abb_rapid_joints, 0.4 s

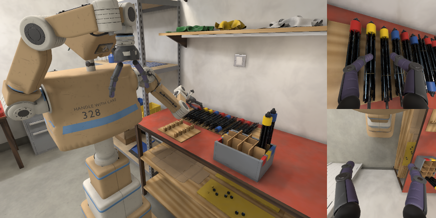R joints 154 -18 -138 56 69 96 -156, 281 35 1269, 0 0 -100, 0 100 0, 126, tips 0 -74 146, 0 74 147. L joints 31 30 123 98 -7 -84 59, 11 802 886, 26 67 -69, 93 1 36, 40, tips 0 29 146, 0 -28 146. Torso joints 518. Base. Camera 830 -294 1447, -69 61 -39, 67 74 -4
T_ROB_R: MoveAbsJ [153.9,-18.4,-138.2,56.0,69.2,95.7,-156.2], vmax, fine, tool0;
T_ROB_R: g_MoveTo 126.1;
T_ROB_R: Set_thumb [0.0,-74.4,146.1];
T_ROB_R: Set_index [0.0,73.6,146.7];
T_ROB_L: MoveAbsJ [31.4,29.8,123.1,98.4,-7.2,-83.5,59.3], vmax, fine, tool0;
T_ROB_L: g_MoveTo 40.0;
T_ROB_L: Set_thumb [0.0,28.6,146.0];
T_ROB_L: Set_index [0.0,-28.0,146.4];
Set_torso [518.0];
Set_base [0.0,0.0,0.0];

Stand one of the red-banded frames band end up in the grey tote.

T_ROB_R: MoveAbsJ [153.7,-18.3,-138.4,56.0,69.3,95.7,-156.3], vmax, fine, tool0;
T_ROB_L: MoveAbsJ [31.6,29.6,122.9,98.7,-7.2,-83.6,59.3], vmax, fine, tool0;
T_ROB_L: g_MoveTo 40.2;
T_ROB_L: Set_thumb [0.0,28.1,146.1];
T_ROB_L: Set_index [0.0,-27.5,146.3];
Set_base [-60.8,59.1,0.1];
